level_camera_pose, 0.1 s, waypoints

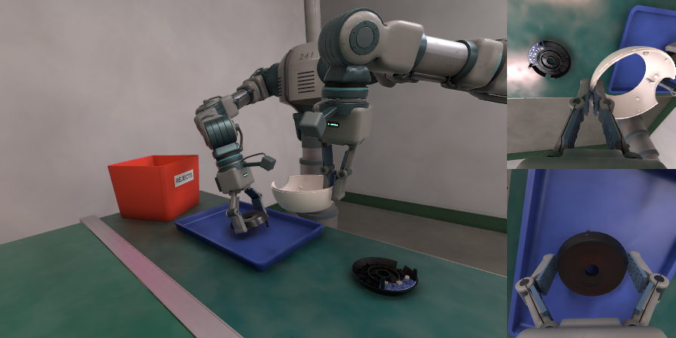R -17 240 575, 28 95 -13, -44 1 -90, 91. L 123 124 414, -5 99 15, -74 -14 66, 3. Camera 264, -1 19 98, 100 6 0
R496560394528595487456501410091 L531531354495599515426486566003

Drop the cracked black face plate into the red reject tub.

R496556394529595487456501410085 L531531354495599515426486566000
